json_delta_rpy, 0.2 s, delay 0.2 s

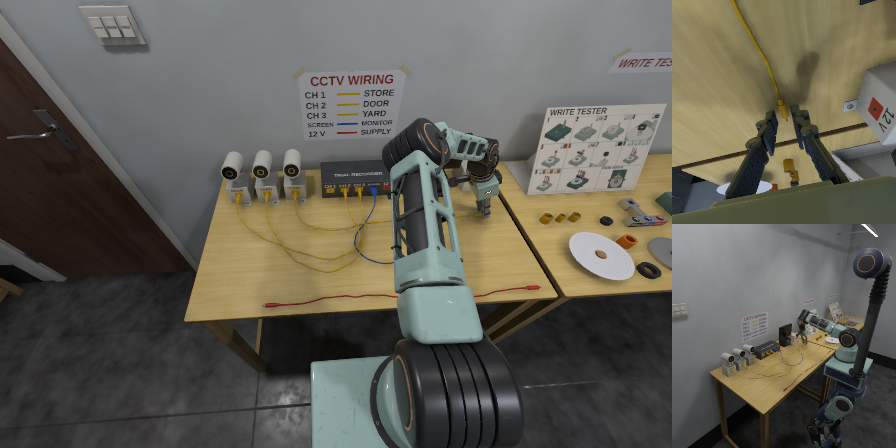R 574 -418 34, 0 -42 -91, 100 -1 0, 24. Base. Camera -5 130 738, 62 -4 -79, -7 -100 0

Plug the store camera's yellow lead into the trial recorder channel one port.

{"arm": {"position": {"x": 0.0, "y": -0.2, "z": -3.2}}}
